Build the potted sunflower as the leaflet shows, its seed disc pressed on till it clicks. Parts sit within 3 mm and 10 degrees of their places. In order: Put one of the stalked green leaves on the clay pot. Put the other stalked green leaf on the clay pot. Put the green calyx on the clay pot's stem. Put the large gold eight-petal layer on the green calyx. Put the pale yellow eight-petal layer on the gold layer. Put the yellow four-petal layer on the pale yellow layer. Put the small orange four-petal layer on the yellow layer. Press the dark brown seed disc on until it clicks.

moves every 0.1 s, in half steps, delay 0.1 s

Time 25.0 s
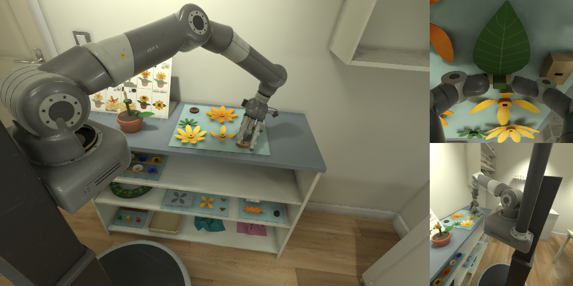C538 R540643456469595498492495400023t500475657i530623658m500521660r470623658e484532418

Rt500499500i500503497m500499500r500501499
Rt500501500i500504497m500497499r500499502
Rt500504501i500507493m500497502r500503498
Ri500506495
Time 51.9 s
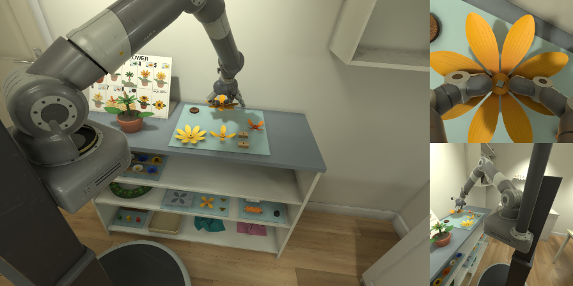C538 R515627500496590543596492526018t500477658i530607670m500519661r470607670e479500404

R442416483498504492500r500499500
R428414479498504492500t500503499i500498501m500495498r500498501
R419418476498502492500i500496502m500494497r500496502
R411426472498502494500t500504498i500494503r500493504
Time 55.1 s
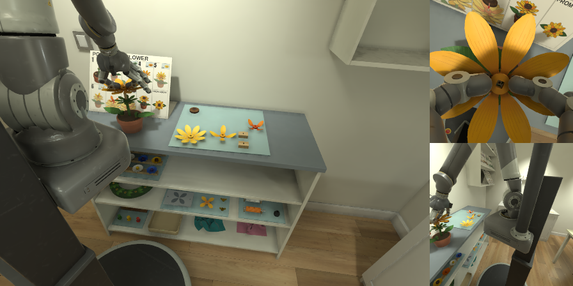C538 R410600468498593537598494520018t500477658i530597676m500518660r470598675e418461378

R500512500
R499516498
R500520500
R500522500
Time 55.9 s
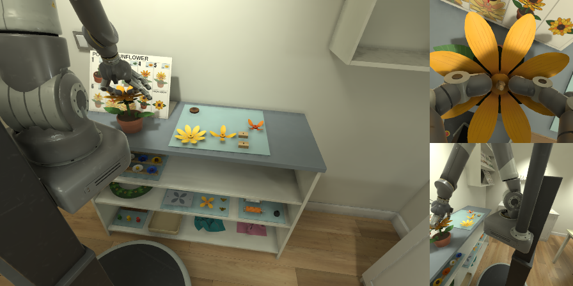C538 R410608468497593537598494520018t500477658i530597676m500518660r470598675e417464385

R500510500
R500504500
hold
hold
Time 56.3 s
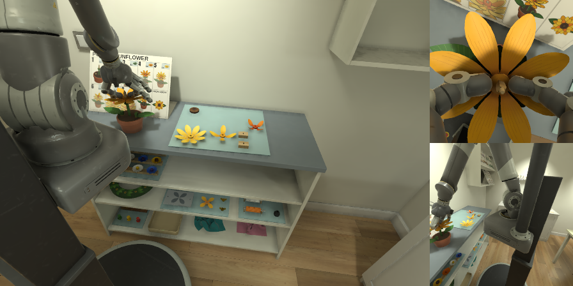C538 R410610468497593538598494520018t500477658i530597676m500518660r470598675e417464386

Rt500502499m500497499r500499500
Rt500500501m500499500r500500501
R500498500t500498500m500502500r500500501
R500496500t500497500m500503500r500499500
R500486500t500495500m500505500r500501499
R500472500t500497500r500501499
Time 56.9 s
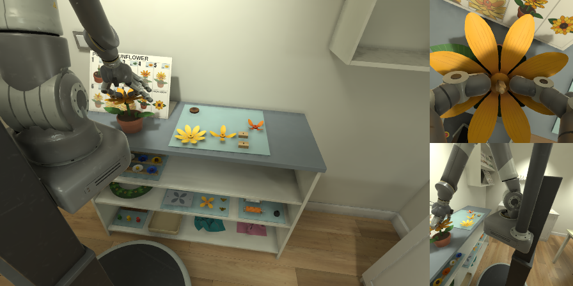C538 R410609468497593537598494520023t500474658i530597676m500521660r470598675e417464385

R502454499i500504498m500503500r500503499
R508438498499498498500i500515491r500513492
R532428494t500501500i500517490r500516490
R559430487501496496500i500516490r500516489
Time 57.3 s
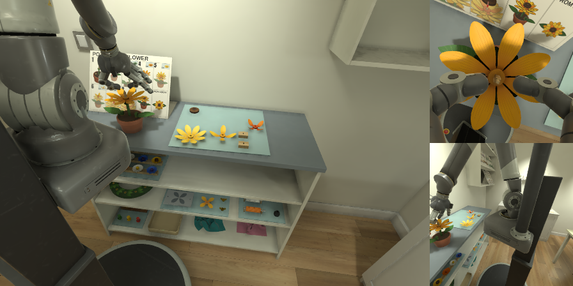C538 R413596467498593538598493521028t500473658i530608669m500524660r470609669e419459374

R586456480502492493500i500514489r500513490
R603488475501488491500i500510492r500509493
R608516475501486489500i500507494r500506495
R604532477501486491500i500504496r500503497
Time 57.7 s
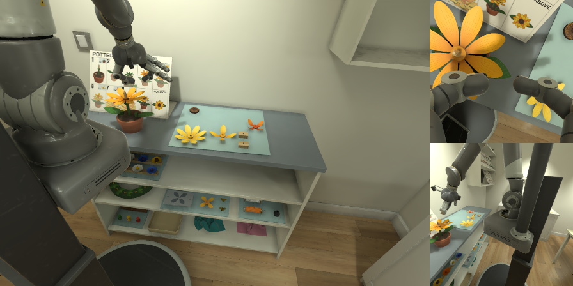C538 R434591462501592539595487529027t500474658i530623658m500524660r470623658e424458366

R590540479500486494500
R576540482498488494500i500503497r500501499
R568542484499488496500i500503497
R563544486499488498500i500503497
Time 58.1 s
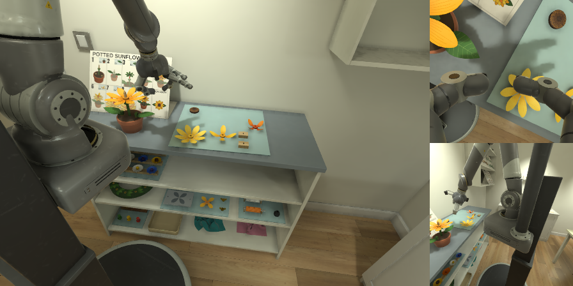C538 R454602458499592539590484540027t500474658i530620661m500524660r470624657e433460372

R561546487499488498500i500503497e554518531
R557548488500488500500i500503497e555522533
R558558485499486503500i500503497
R563566486497486503500
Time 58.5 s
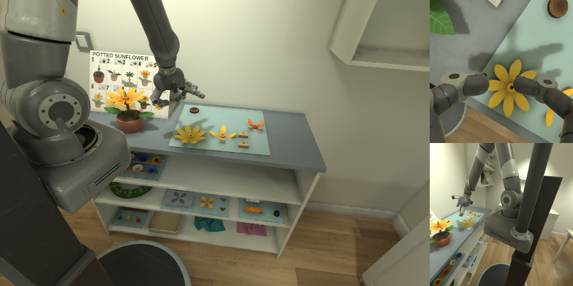C538 R465612455496593538587485548027t500474658i530618663m500524660r470624657e448465379

R561572487496484506500i500503497
R553574489496482508500i500503497
R543570490496484508500i500504497
R534560493498486507500i500505496
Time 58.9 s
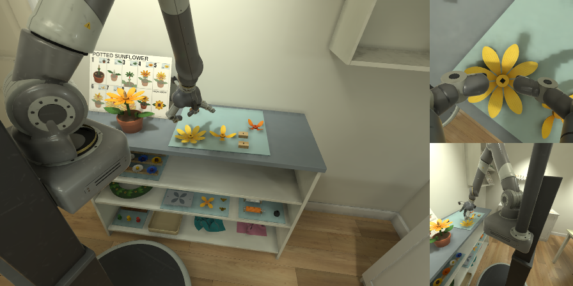C538 R477628453486593533580491559027t500474658i530616664m500524660r470624657e468477386

R523546494498492507500
R515532495i500505496
R508520498500498500500i500505495
Ri500504496
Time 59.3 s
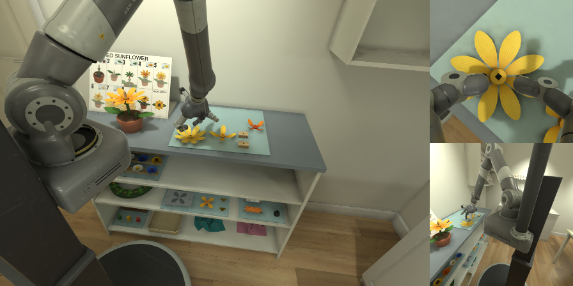C538 R480636452481593531578495563027t500474658i530622659m500524660r470624657e476484388

hold
hold
hold
hold
R500508500
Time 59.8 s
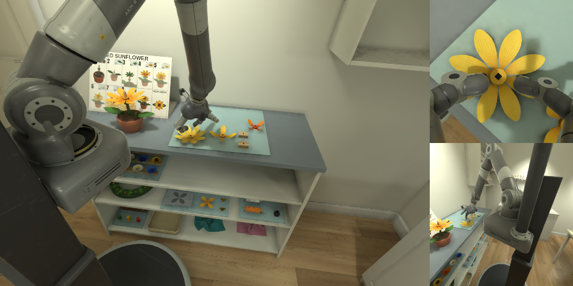C538 R480636452481593532578494563027t500474658i530625657m500524660r470624657e476484388

R501518502
R501528502
R503532501500498500500
R500530500
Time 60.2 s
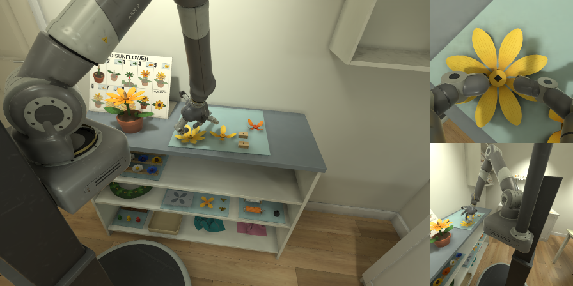C538 R481642452481593531577494563027t500474658i530625657m500524661r470624657e480488390

R499526498
R500520500
R500516500
R500512500
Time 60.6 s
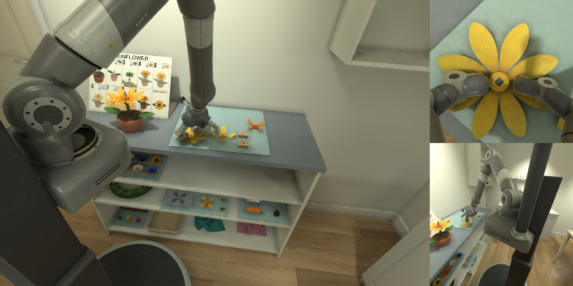C538 R480646452481593531577494564027t500474658i530625657m500524661r470624657e484492390

R500506500
hold
Rt500505500m500495500
hold
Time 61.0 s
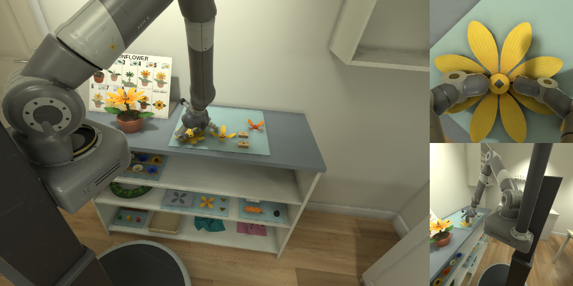C538 R480647452481593531577495563027t500474658i530625657m500524660r470624657e484493391

Rm500495500
Rt500498500m500495500
Rt500500499i500499501m500498498
Rt500502498i500496504m500495497r500496504
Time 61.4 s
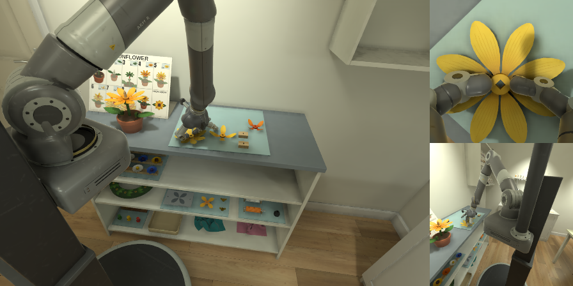C538 R480647452481593531577495563020t500476658i530625657m500518661r470624657e484493391

Ri500493506r500493506
R500500500t500504499i500493506r500493506
R500494500i500493505m500495499r500493505
R500488500i500492506m500494498r500492506
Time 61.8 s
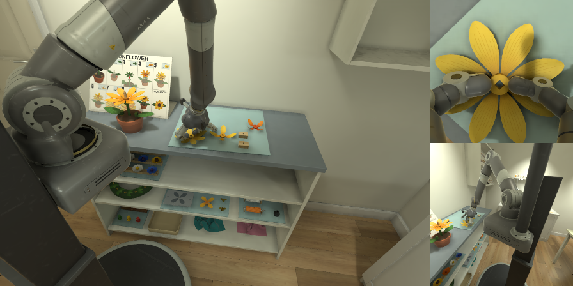C538 R481647452481593531577494563019t500477658i530618662m500518660r470619662e484493390

R500480500t500504498i500492506r500492506
R500472500t500503499i500492505m500496498r500492505
R500468500i500494504r500494504
R500464500i500497502
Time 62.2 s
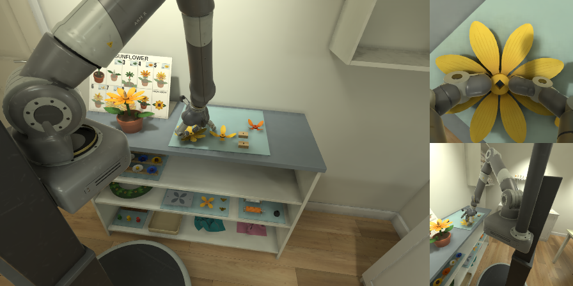C538 R481642452481593532577494563018t500477658i530609669m500518660r470609669e480488389

R500466500i500498501r500498501
R500472500
R500482500
Ri500501499m500497499r500501499
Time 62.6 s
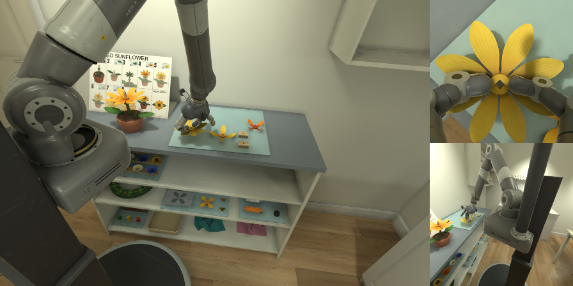C538 R481635452481593531577494563018t500477658i530606671m500518660r470606670e476483388

hold
hold
R496486501499504498500
R490470501501508497500
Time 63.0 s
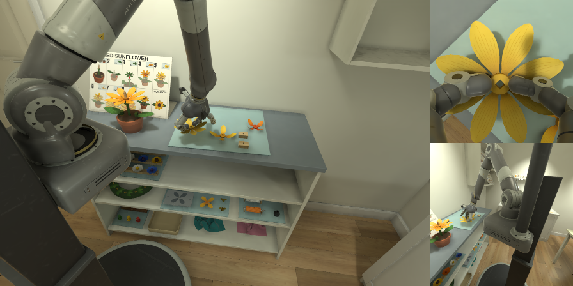C538 R480634452482593531578494562018t500477658i530607670m500518660r470607670e474482388

R482454502501514496500
R474440504502520493500m500496498r500499501
R461424509502526493500i500499501
R448416508502528493500t500503498i500497502m500495497r500496502
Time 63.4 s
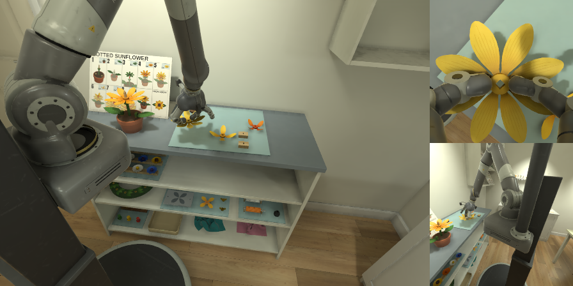C538 R476623453489593535585490552018t500477658i530607670m500518660r470607670e460471383

R440420511503526495500t500504498i500494504m500494497r500494503
R437430514501524497500i500493504m500493497r500492504e410460464
R440440515500522500500t500505497i500494503m500492496r500493504e427470463
R441450513501520502500i500496502e437478468
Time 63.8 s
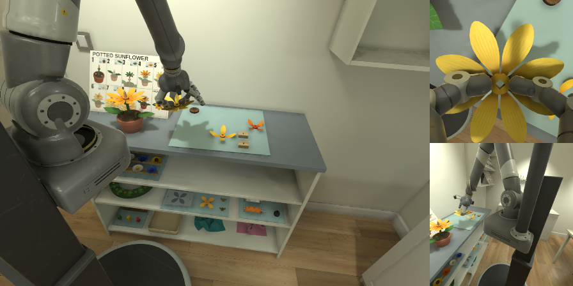C538 R463606456500593537593487534018t500477658i530601674m500518660r470600673e439462375

R439456513501518502500i500496502r500496502e446482469
R439460513501518502500i500496502e455486471
R437464514501518502500e460490475
R433470515499520504500
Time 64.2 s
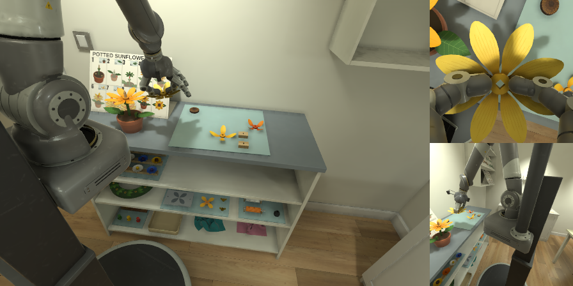C538 R450597459504592538597487520018t500477658i530596676m500518660r470596676e428458369

R430472517499520504500
R420478520499520504500
R412484520498522507500
R410498521499526509500
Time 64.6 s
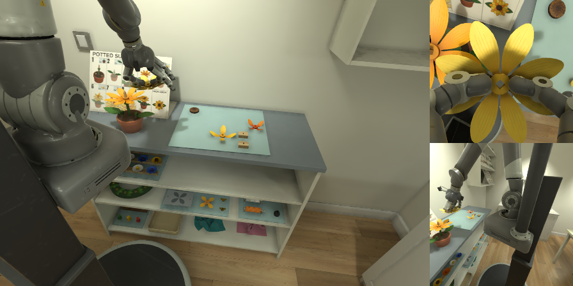C538 R433591462507593537599491505018t500477658i530595676m500518660r470595676e422458367

R414512520497526511500
R426522518497522511500
R443528512499516509500
R461526509498510507500
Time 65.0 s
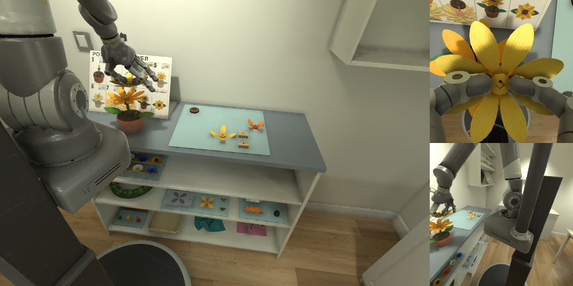C538 R415594466506594533599498487018t500477658i530595676m500518660r470595676e417460374

R475522506
R488514502t500504498i500499500m500494497r500499501
R496506499t500502499i500502499m500496498r500501499
R499500498i500506497r500506497
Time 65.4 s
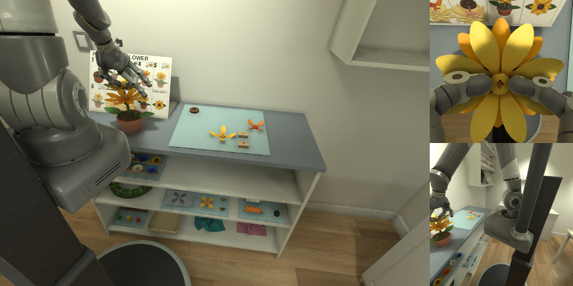C538 R411598467506594532599500484018t500477658i530594676m500518660r470595676e416461378

Ri500509496r500509496
Ri500508496r500509496
R501504502i500506496r500506497
R501506502501500497500
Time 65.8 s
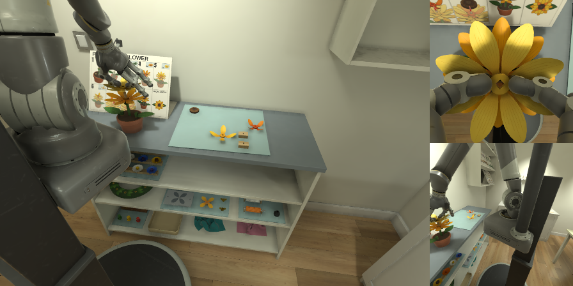C538 R411598467505594533599500485018t500477658i530603672m500518660r470604672e416461378

R503510501
R500512500
R502510499499502498500i500502499r500501499
R502510499
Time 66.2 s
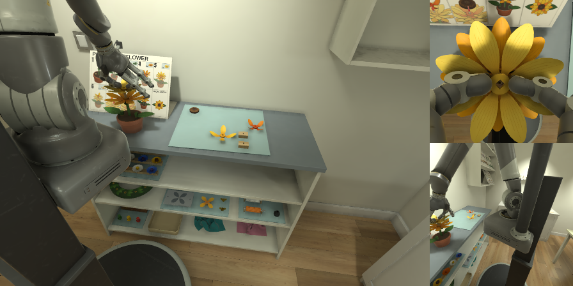C538 R411601468507594533599498484018t500477658i530606670m500518660r470606671e414462380

R498516501500500500500
R500522500
R500524500
R501530497t500503499
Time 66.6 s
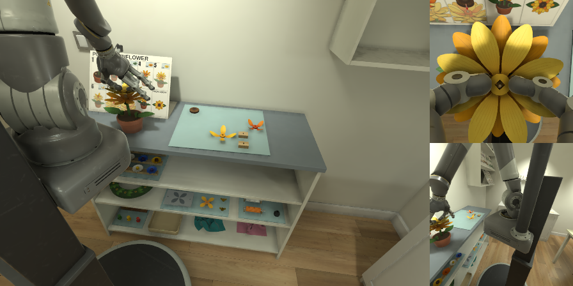C538 R411603468507594533599498484019t500477657i530607669m500519659r470607670e413462382

R501536497i500497502m500494499r500498501
R501538497t500504499i500494503m500493499r500495503
R503540497i500493504r500493504
Ri500492504m500492498r500492504
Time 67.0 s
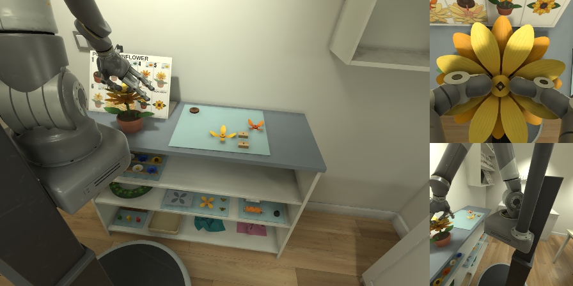C538 R410604468506594534599499484019t500477657i530603672m500519658r470604672e413463383

Rt500505499i500494503m500491498r500493503
Ri500495503r500495502
hold
R501532497i500498501r500498501
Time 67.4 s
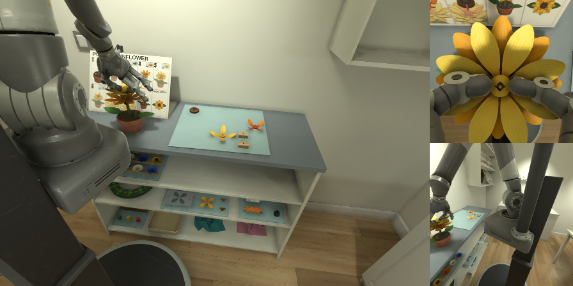C538 R411604468506594534599499484019t500477656i530597675m500519658r470596675e413463383

R501522497
R503512497
R501502497
R501492497
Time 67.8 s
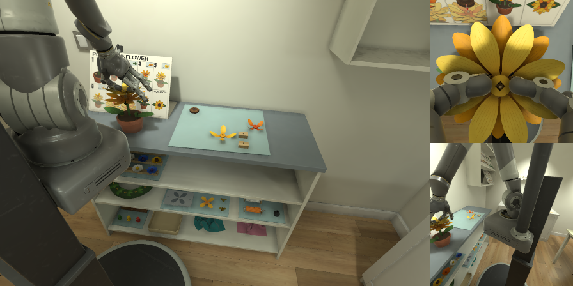C538 R411603468507594533599498484019t500477657i530595676m500518659r470595676e414463382

R501484497
R502478499502494499500i500499500m500492497
R500480500502488499500t500503499m500495498
R498486501500478500500i500505498m500496499r500504498
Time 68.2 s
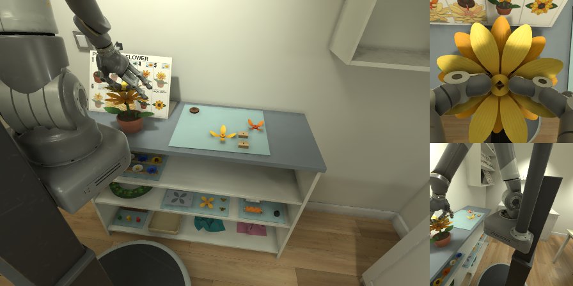C538 R411599468506594534599498488018t500477658i530594676m500518660r470595676e415461378

R501492502498466501500i500508497m500496498r500507497
R501496502500458500500m500495497
R500498500500454500500t500504498i500501499m500494497r500502499
R499500498500452500500i500497501m500493497r500497501
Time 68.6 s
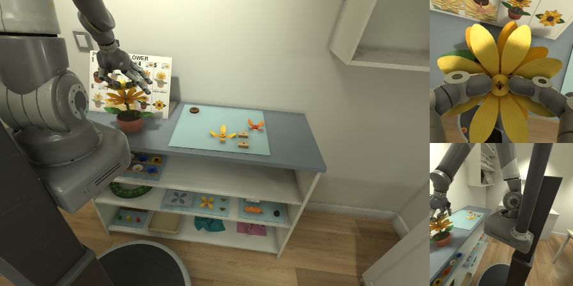C538 R410598468496594533598497519018t500477658i530601674m500518660r470601673e422461378

R500500500501452502500t500505498i500496502r500496502
R501500502499456503500t500505497i500496502m500492496r500496502
R501500502499462503500
R498500501501470502500r500498501
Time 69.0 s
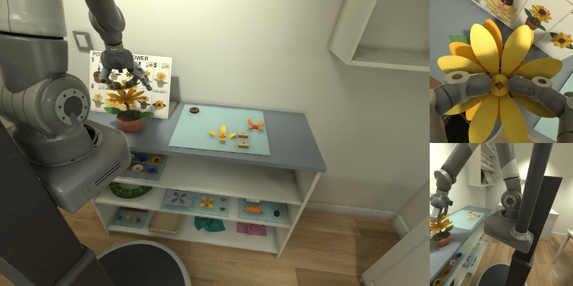C538 R410598468486594530588498547018t500477658i530597675m500518660r470597675e430462379

R498500501500480500500i500498501r500498501e525504507
R500502500500490500500
hold
R499500498t500504498m500494497
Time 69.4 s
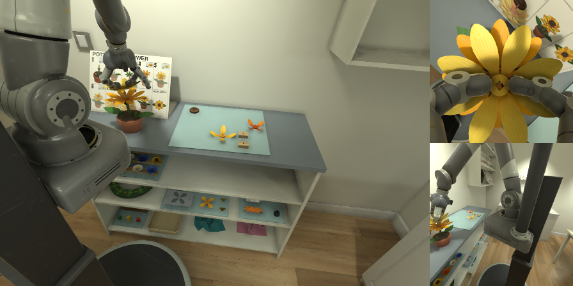C538 R410598468482594529581498558018t500477658i530595676m500518660r470595676e434462380

Rt500503498i500502499m500496498r500502499
Rt500502499i500507497r500506497
R500502500501500504500i500509495r500509496
R500500500505500509500i500508495r500508496
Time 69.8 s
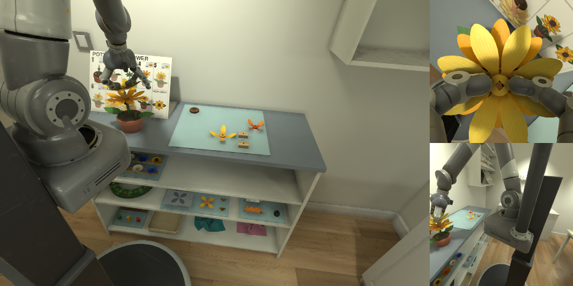C538 R410598468482594529581498558018t500477658i530599675m500518660r470598675e434462380

R502500499508498512500i500506497r500506497
R502502499509500514500i500504498
R500504500507500508500t500503498
R500508500503500503500i500498501r500499500
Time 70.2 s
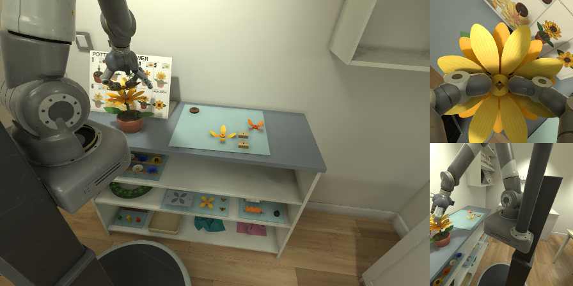C538 R410598468474590534581502558018t500477658i530606671m500518660r470605671e441463379

R498510501t500503499i500499500r500500499
R501510502i500501500r500501499
R502510499i500502499
R500512500r500502499
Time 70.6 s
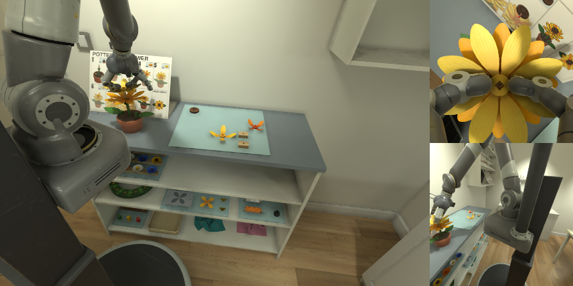C538 R410600468473590534581502558018t500477658i530606671m500518660r470605671e443464381

R500516500
R500522500
R499526498
R500526500
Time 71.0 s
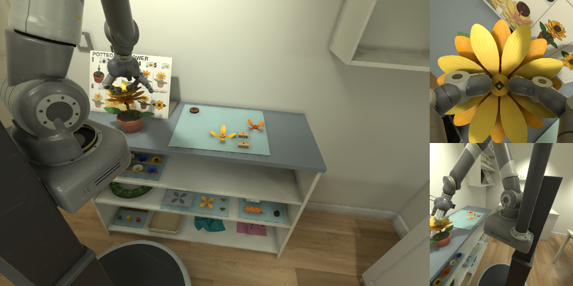C538 R410605468473590534581502558018t500477658i530607670m500518660r470606670e445466384

R500520500
R500512500
R499506498
hold
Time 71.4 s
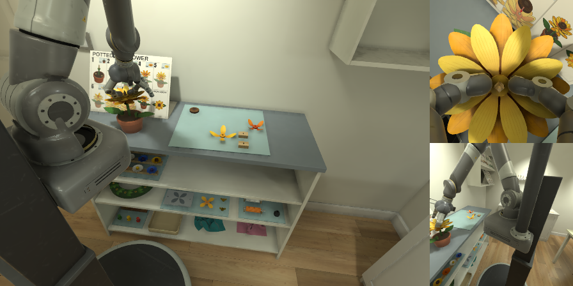C538 R409608468473590534581502558018t500477658i530607670m500518660r470606670e446468387

hold
hold
R500500500t500501499m500498499
Rt500499500m500501500
R500496500t500498500m500502500
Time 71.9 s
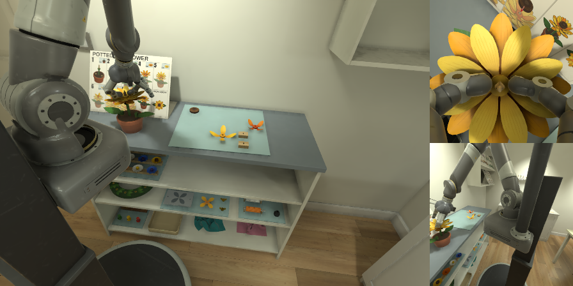C538 R409608468473590534581502558018t500477658i530607670m500518660r470606670e446467387

R500486500t500496500m500504500
R502472499t500497500i500505497m500504500r500505497
R510454499i500511492m500505500r500511493
R522442497i500514490m500503500r500513491
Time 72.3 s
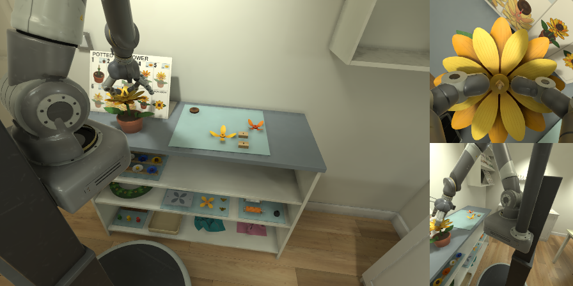C538 R410602468473590534581502558025t500474658i530611668m500522660r470611667e444465382

R551442494501500496500i500512491r500512491
R581452490501500491500i500508494
R601470488502500487500i500504496r500505496
R611484487503498482500i500502498
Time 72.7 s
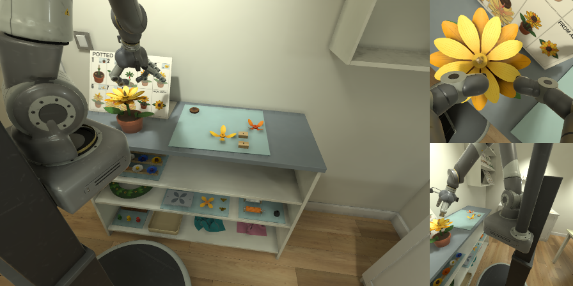C538 R427592466479591536581496558027t500473658i530624658m500524660r470623658e440460370

R613496486502498480500i500501499
R616506488502500480500i500505496r500500499
R616516488503500482500
R615522486501498485500i500502498r500501499
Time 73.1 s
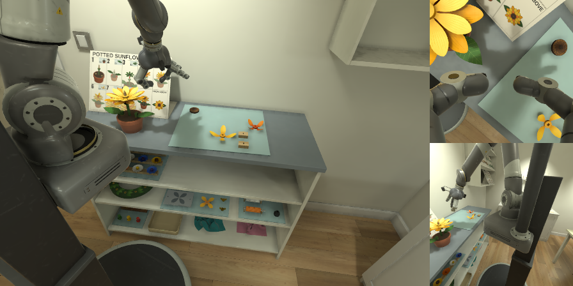C538 R452593463491592538579483559028t500473658i530625657m500524660r470623658e443460368

R613528484501498489500
R611534485499496492500
R608542488498496494500
R608550488499496498500
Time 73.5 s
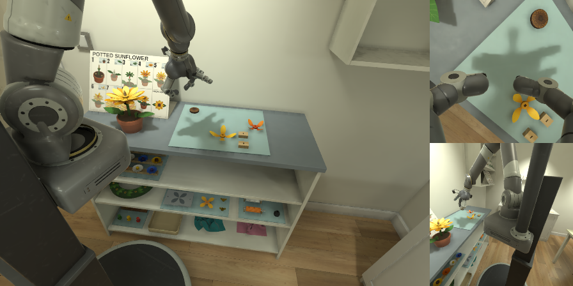C538 R477600460496593537576479561028t500473658i530625657m500524660r470625657e457465370

R603556487498496501500
R599562487497496503500e594556503
R591568489498494507500e601568501
R587574490497494511500
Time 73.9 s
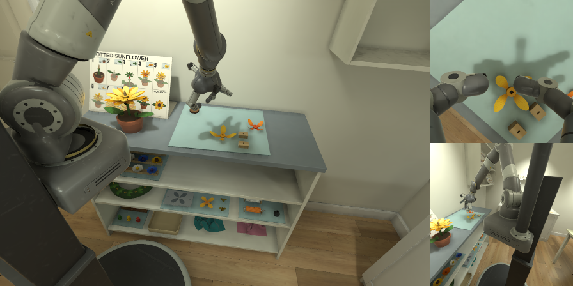C538 R499614457490593535574483565028t500473658i530625657m500524660r470625657e478478371

R575576492498494513500
R561572493498494513500
R546560493497494511500
R534552495498496507500
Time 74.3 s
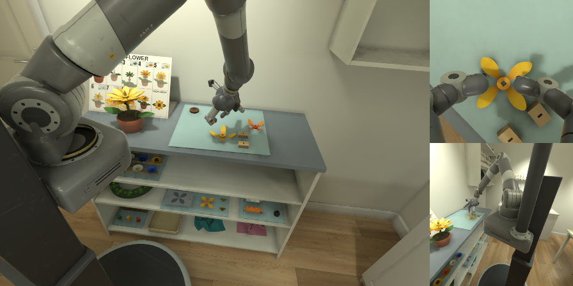C538 R513630456479592532572492569028t500473658i530625657m500524660r470625657e496495372

R523540499499498504500
R515526499
R506512498
R500504500
